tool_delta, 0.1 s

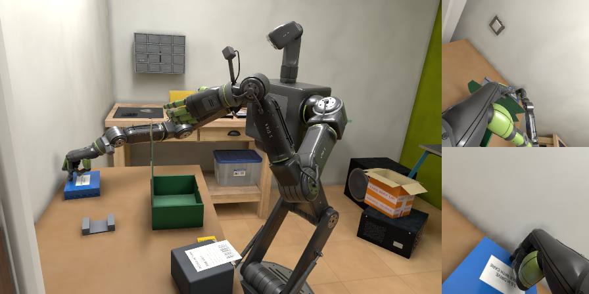R -531 501 1046, -33 94 -13, -87 -35 -34, 0, tips 21 44 80, 17 47 124, 6 44 75, -10 40 66, -22 39 60. L -95 154 876, -52 14 84, 75 -41 52, 96, tips 15 12 123, 21 -106 124, 4 -106 125, -13 -107 122, -28 -104 102. Base. Camera 547, 2 32 95, 100 -5 0

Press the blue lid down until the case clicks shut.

R500500495503499500500t501500500i500501501m500500500r500500500l499499501 L501495501500500500500 B500500500
